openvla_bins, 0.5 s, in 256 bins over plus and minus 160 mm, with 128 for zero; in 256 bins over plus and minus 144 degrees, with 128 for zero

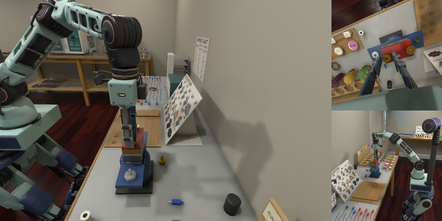R -106 78 463, -3 89 45, 3 -45 89, 37. Base. Camera 514, 3 -88 -47

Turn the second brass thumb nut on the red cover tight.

128 128 128 130 90 109 69 128 128 128
